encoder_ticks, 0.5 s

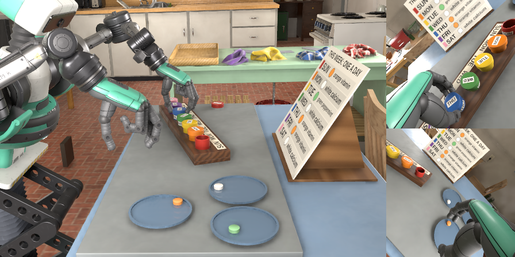R joints 116 99 -70 128 97 -78 17, 433 -335 139, 0 0 -100, 97 26 0, 55, tips 15 11 124, 24 82 125, 7 82 125, -10 40 66, -21 39 60. L joints 133 53 -103 128 72 -75 74, 495 105 70, 0 0 -100, -100 9 0, 34, tips 15 -22 124, 23 -71 125, 5 -72 125, -10 -42 56, -22 -41 51. Torso joints 129. Base. Camera 592 -1100 434, -5 94 -33, 100 4 -3
3364,3177,1248,3510,3152,1164,2238,55,15,11,124,24,82,125,7,82,125,-10,40,66,-21,39,60,3563,2646,876,3510,2872,1196,2894,34,15,-22,124,23,-71,125,5,-72,125,-10,-42,56,-22,-41,51,129,0,0,2048

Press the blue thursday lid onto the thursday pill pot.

3363,3174,1247,3507,3151,1163,2238,55,15,11,124,23,82,125,6,82,125,-10,40,66,-21,39,60,3547,2644,867,3511,2850,1205,2903,19,17,-52,114,22,-55,120,5,-56,119,-10,-43,56,-21,-41,51,129,0,0,2048
